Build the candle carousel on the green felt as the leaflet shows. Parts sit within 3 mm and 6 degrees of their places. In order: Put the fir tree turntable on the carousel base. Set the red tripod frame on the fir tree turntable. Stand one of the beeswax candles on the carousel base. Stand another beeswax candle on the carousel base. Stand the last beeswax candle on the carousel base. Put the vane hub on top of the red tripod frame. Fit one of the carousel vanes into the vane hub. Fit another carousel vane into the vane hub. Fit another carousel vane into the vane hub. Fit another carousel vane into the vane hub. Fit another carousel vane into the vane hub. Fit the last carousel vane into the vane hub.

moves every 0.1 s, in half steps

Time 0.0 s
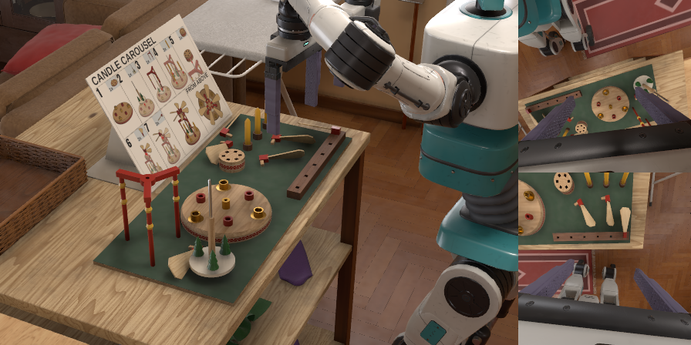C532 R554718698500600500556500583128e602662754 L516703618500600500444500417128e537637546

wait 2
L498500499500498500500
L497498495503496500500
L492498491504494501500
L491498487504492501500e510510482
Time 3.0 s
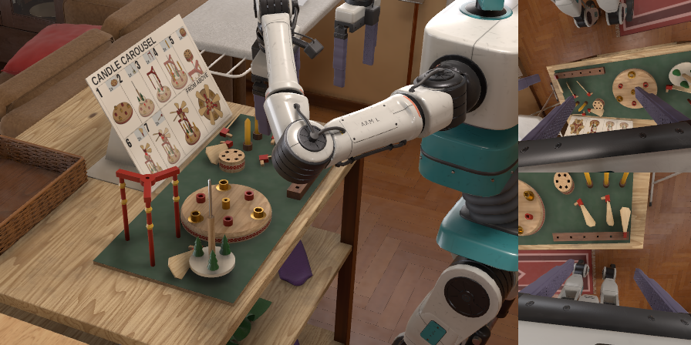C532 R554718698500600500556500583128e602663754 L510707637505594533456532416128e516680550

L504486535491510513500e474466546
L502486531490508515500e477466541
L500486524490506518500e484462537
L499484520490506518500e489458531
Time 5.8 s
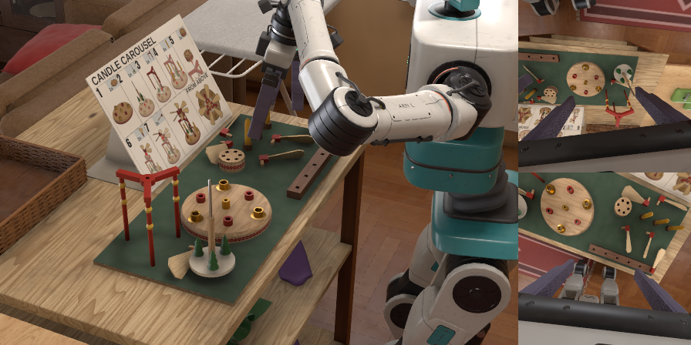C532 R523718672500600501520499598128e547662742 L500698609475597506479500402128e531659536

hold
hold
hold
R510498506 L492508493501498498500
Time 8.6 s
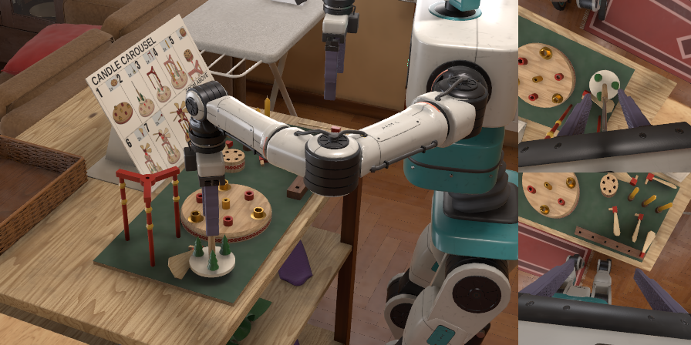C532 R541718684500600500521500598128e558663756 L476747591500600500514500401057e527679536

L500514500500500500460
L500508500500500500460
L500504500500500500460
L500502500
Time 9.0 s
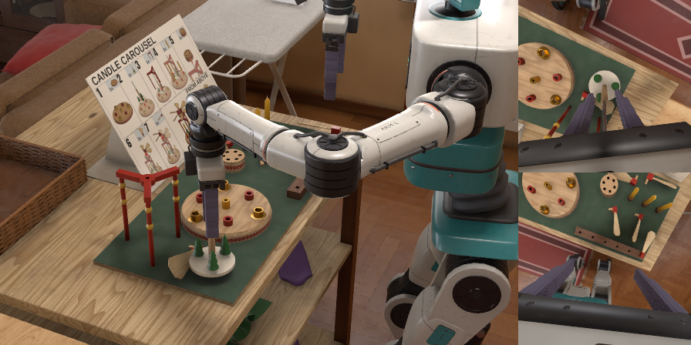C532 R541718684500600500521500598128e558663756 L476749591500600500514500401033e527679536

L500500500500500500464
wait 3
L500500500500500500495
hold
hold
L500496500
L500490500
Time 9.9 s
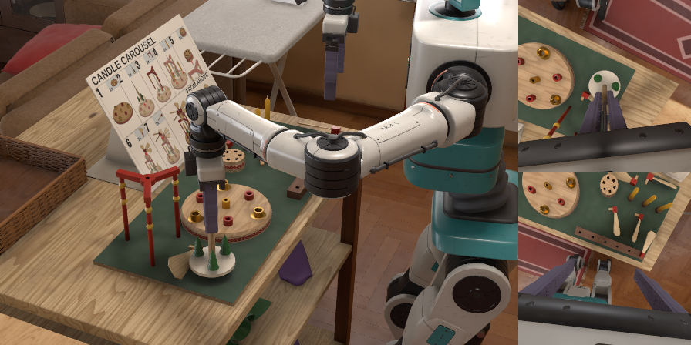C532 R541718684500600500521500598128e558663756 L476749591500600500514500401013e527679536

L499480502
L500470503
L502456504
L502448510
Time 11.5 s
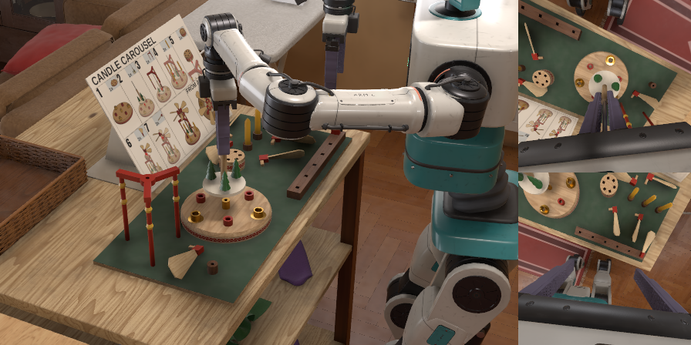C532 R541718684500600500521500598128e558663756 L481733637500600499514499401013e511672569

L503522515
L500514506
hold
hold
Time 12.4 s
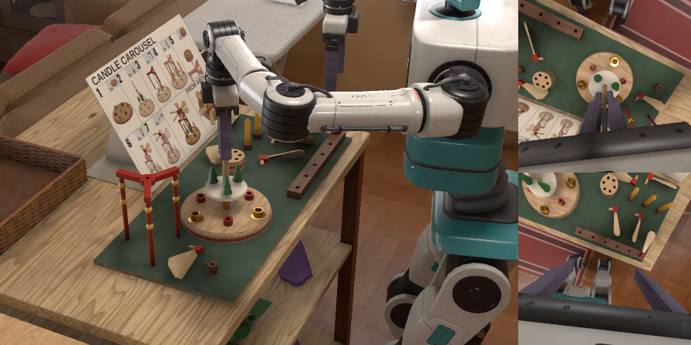C532 R541718684500600500521500598128e558663756 L482737639500600500514500401013e511674570

L500508500
L498510499
L500510500
L500510500
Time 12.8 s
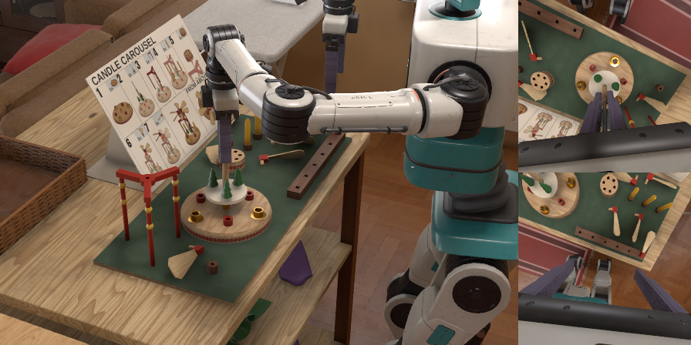C532 R541718684500600500521500598128e558663756 L481739639500600500514500401013e511675570

L500508500
L500508500
L500510500
L500510500
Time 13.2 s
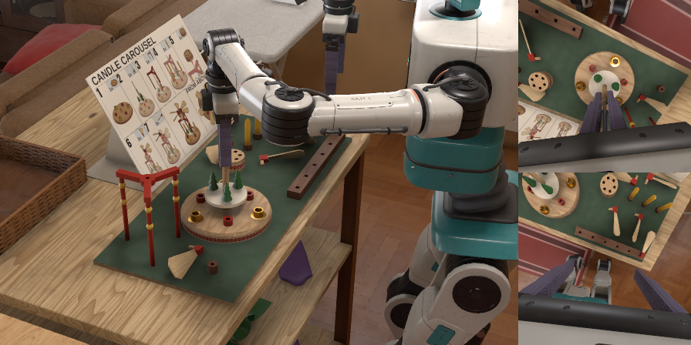C532 R541718684500600500521500598128e558663756 L481741639500600500514500401013e511676570

L500508500
L500508500
L500506500
hold
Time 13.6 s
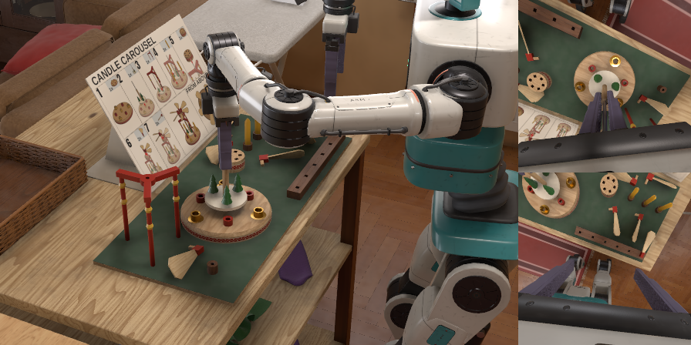C532 R541718684500600500521500598128e558663756 L481743639500600500514500401013e511677570

L500500500
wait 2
L500500500500500500540
L500500500500500500540
L500500500500500500540
L500500500500500500540
L500500500500500500540
L500500500500500500520
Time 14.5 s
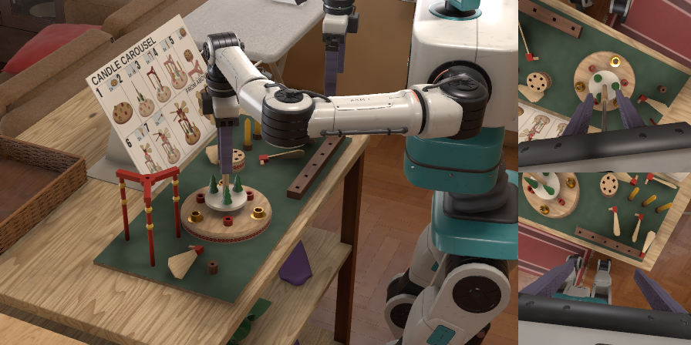C532 R541718684500600500521500598128e558663756 L481743639500600500514500401053e511677570

hold
hold
hold
hold
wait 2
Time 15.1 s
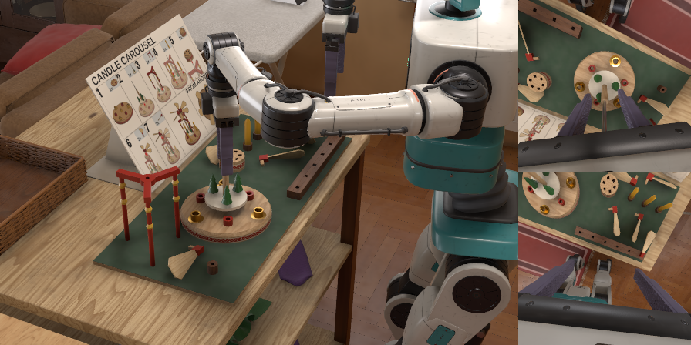C532 R541718684500600500521500598128e558663756 L481743639500600500514500401056e511677570

L500496500
L500490500
L500478500
L500466500499498502500
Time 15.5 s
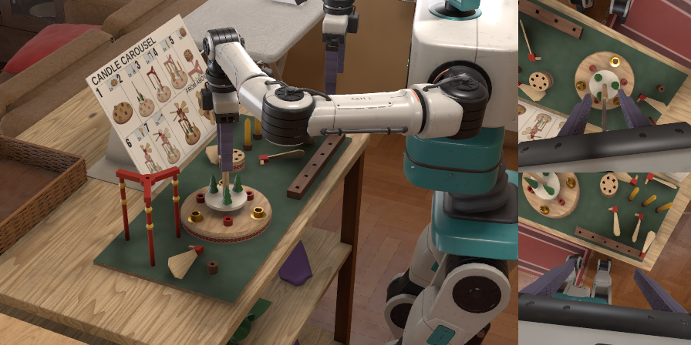C532 R541718684500600500521500598128e558663756 L481740639500600500514500401056e511676570

L498450499499492502500e502468504
L497436497498482499500
L491422492498466499500
L485416484500454500486
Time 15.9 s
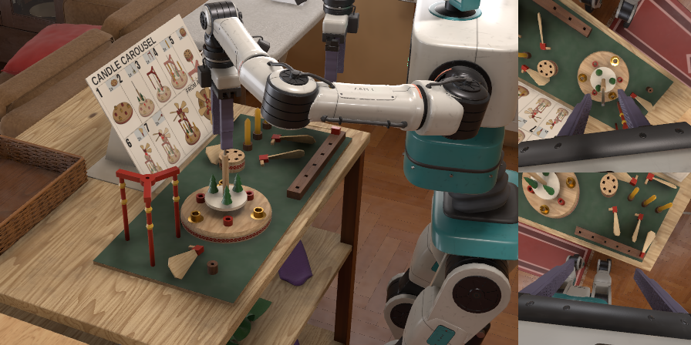C532 R541718684500600500521500598128e558663756 L480725638500600499533499405056e512668571

L474418472500446500500
L460426460500440500500
L447444449500440500500
L437464438500440500500
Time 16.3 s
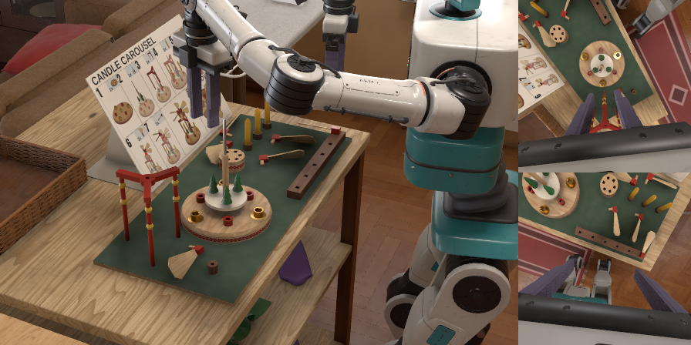C532 R542718684500600500521500598128e558663756 L470710628501600500570499429042e513661570

L433488431500438500500
L431504430499438502500
L433522431499440502500
L434534435499440502500
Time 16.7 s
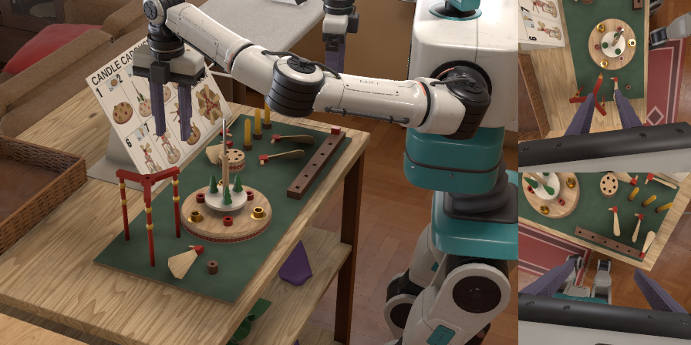C532 R541718684500600500521500598128e558663756 L456712613501600500595499468042e513662569

L439546439499442502500
L445554447499448502500
L457554461500458503500
L471550472500470503500
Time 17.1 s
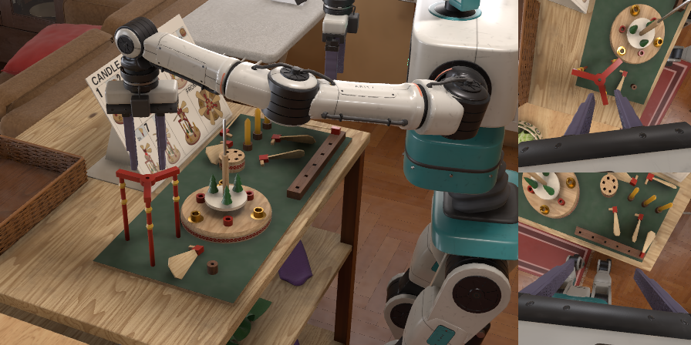C532 R541718684500600500521500598128e558663756 L445723603501600500600499504042e512667571

L483536483499484502500
L492522493499494502500
L497510500499498502500
hold
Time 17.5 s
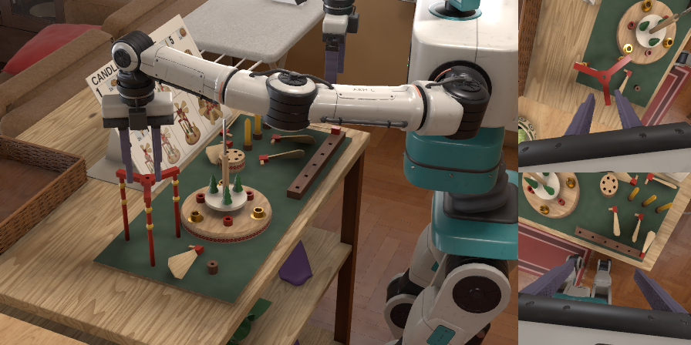C532 R541718684500600500521500598128e558663756 L444728601500600500600500510042e511669571

hold
L503504500
L506510500
L506520500
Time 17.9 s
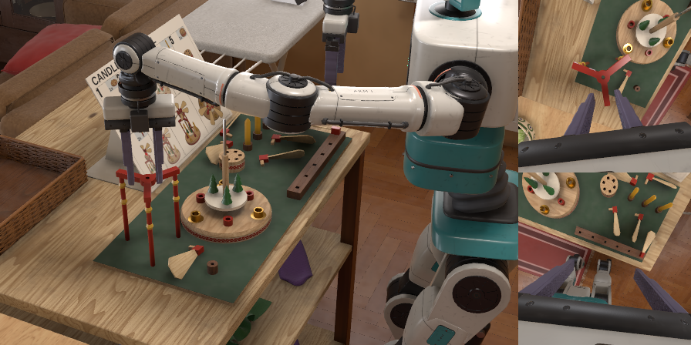C532 R541718684500600500521500598128e558663756 L444729601500600500600500510042e512670570

L504526501
L503528500502500501500
L501528498
L500520500
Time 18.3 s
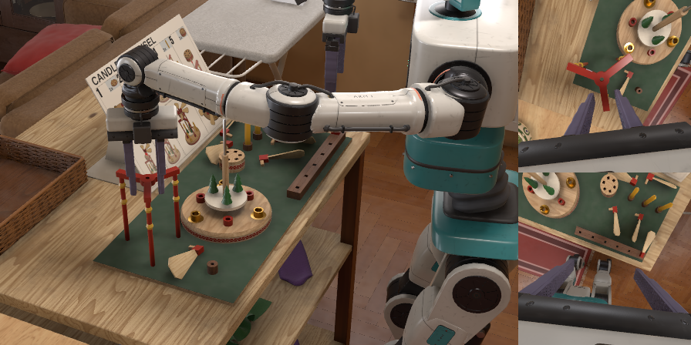C532 R541718684500600500521500598128e558663756 L445735601500600500600500510042e512673567

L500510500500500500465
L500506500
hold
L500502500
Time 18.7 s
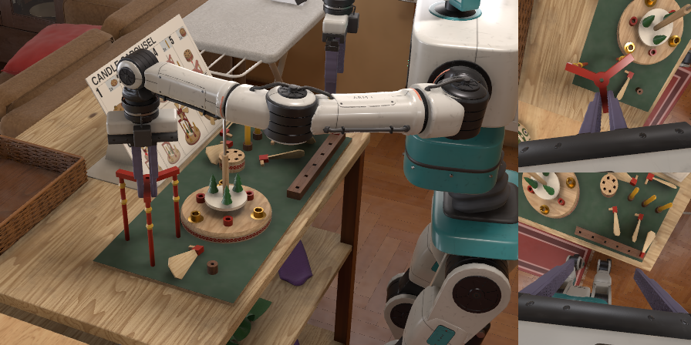C532 R541718684500600500521500598128e558663756 L445736601500600500600500510013e512673567

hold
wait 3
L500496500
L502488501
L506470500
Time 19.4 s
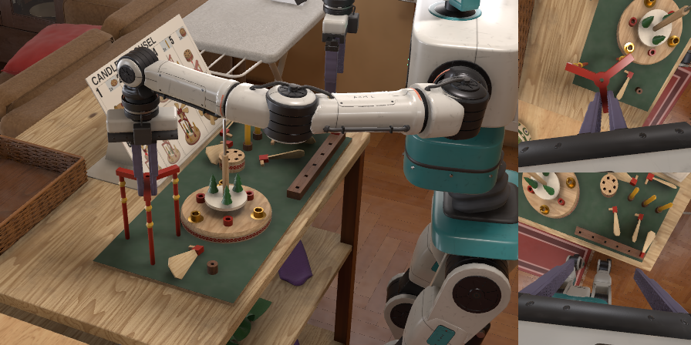C532 R541718684500600500521500598128e558663756 L445735601500600500600500510013e512673567

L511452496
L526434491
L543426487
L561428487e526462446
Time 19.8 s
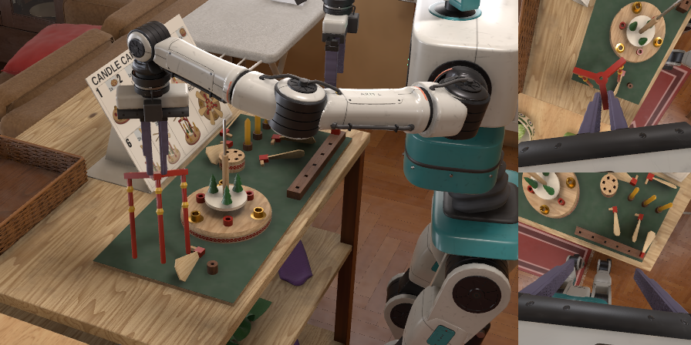C532 R541718684500600500521500598128e558663756 L452720599499600500600501510015e514667561

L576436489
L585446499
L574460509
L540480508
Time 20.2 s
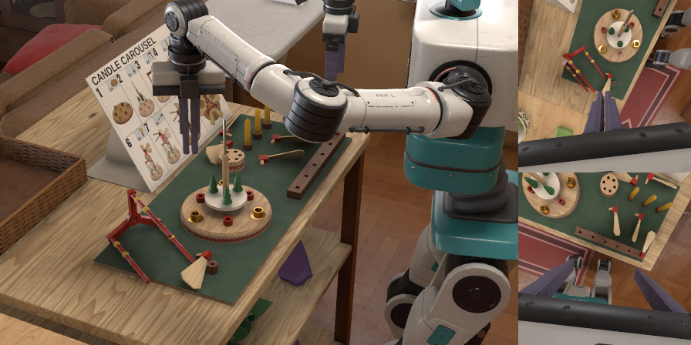C532 R542718684500600500521500598128e558663757 L468710599498600500600502510004e521662549

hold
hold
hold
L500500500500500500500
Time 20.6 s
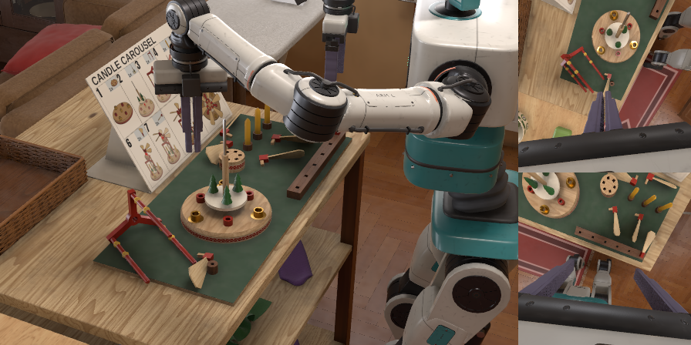C532 R541718684500600500521500598128e558663756 L468710600499600500600501510004e521661549

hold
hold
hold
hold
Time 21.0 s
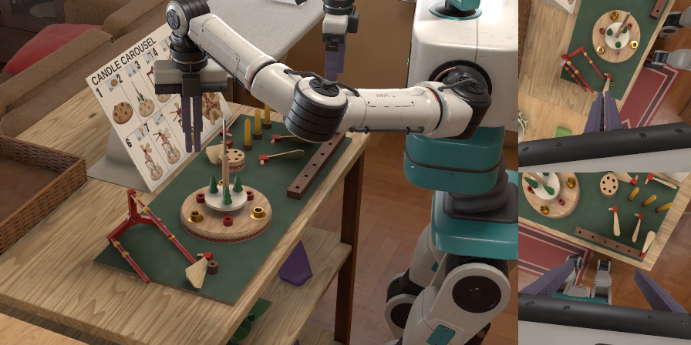C532 R541718684500600500521500598128e558663756 L468709600499600500600501510004e521661549

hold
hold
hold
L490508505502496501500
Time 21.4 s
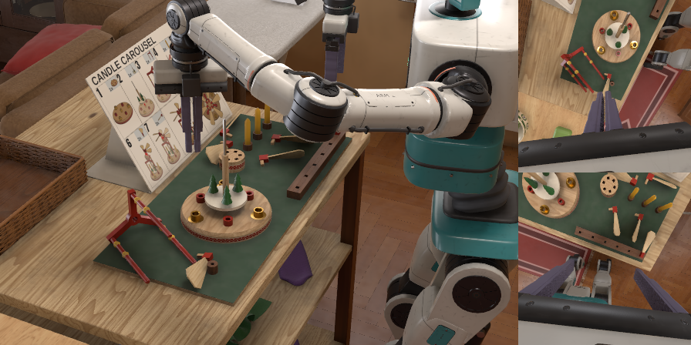C532 R541718684500600500521500598128e558663756 L468710600499600500599501510004e521661549

L477518514505492504538
L458534524507486504500
L443548533512480505500
L433562540515476507500
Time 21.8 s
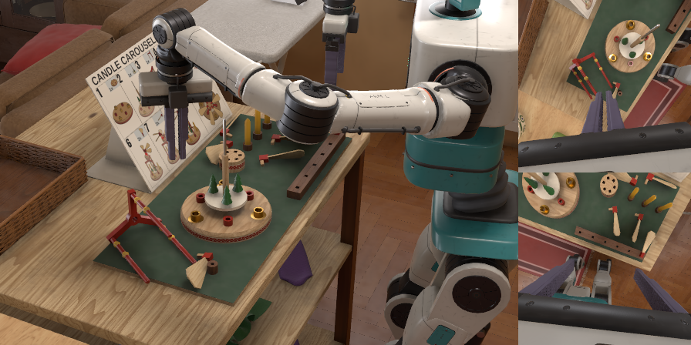C532 R541718684500600500521500598128e558663756 L458718606496600507597503522019e518665553

L428570541516474509500
L428574541518472507500
L432576542518472507500
L438578539518474507500
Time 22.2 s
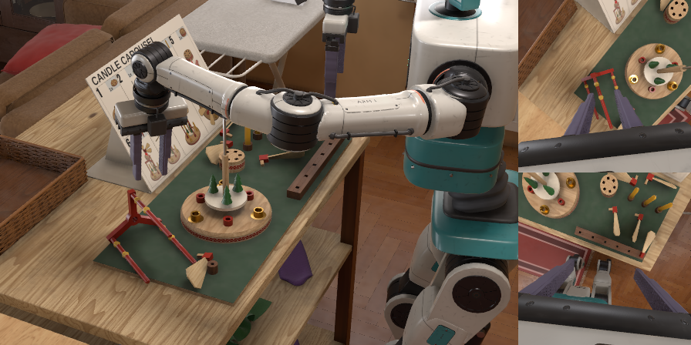C532 R541718684500600500521500598128e558663756 L443734615489598517591503542042e514673561

L444576534516476506500
L457568529513480506500
L469558524510486504500
L481540516507492504500
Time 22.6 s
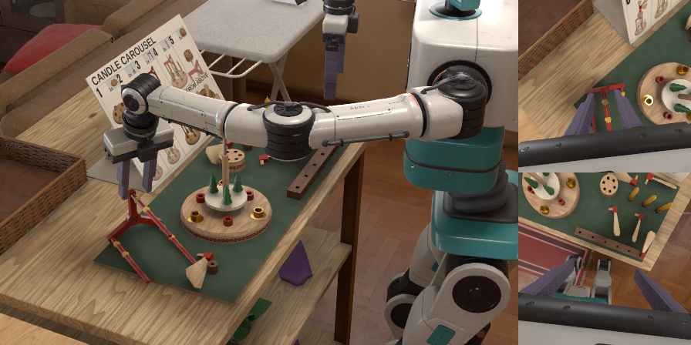C532 R541718684500600500521500598128e558663756 L435748620485596524584500553042e511682567

L489522509503496503500
hold
L499502502
hold
hold
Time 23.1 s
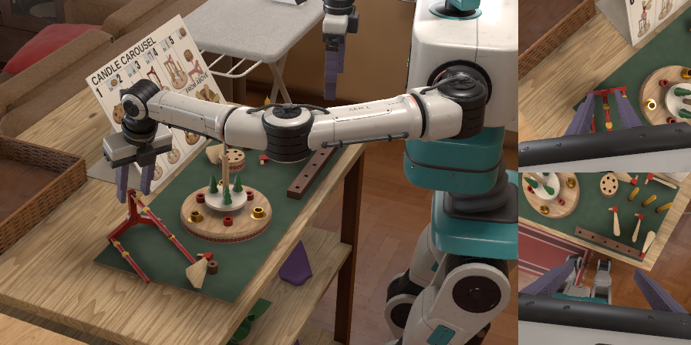C532 R541718684500600500521500598128e558663756 L434750621484595525584500554042e511683569

L500504503497500500500
L500510506496498499500
L499520510494498498500
L498528511493500499500
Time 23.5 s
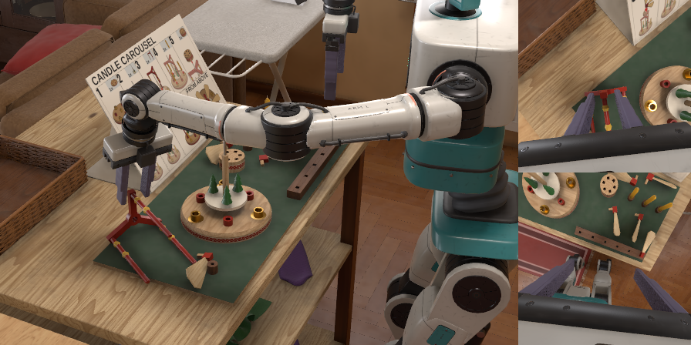C532 R542718684500600500521500598128e558663756 L434752622484596522583501555042e511684571

L496530510
L495530506497500500500
L497522503
L499512504500500500465
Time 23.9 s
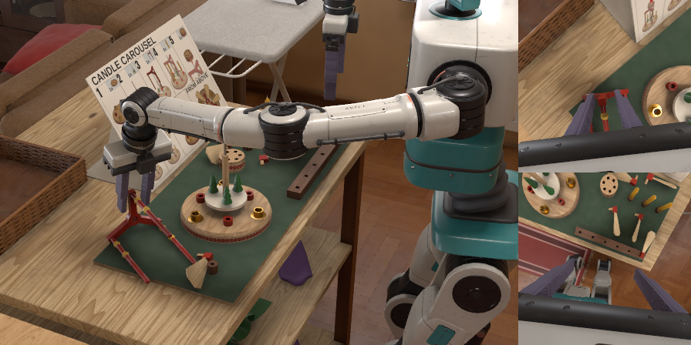C532 R541718684500600500521500598128e558663756 L433758624484597519584502555042e510686576

L499506502
L499504502
hold
hold
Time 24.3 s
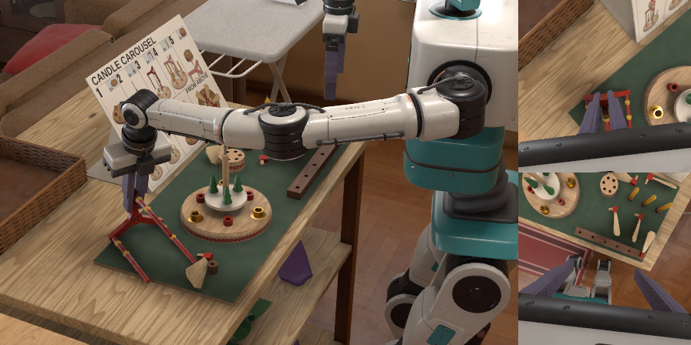C532 R542718684500600500521500598128e558663756 L433759624485597520584502555014e510687576

hold
hold
hold
R487498491496498507500 L498496499
R470498477491496513500 L498488499502500501500
